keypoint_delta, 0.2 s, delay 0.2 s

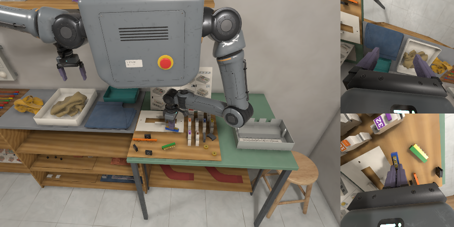R -12 827 868, -1 100 0, -31 0 -95, 7. L -522 549 967, 0 100 0, -100 0 -2, 94. Base. Camera 926, -2 64 77, 100 3 0

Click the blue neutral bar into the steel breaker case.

R612477486497501494503501506 L500500500500500499500500499 B500500500
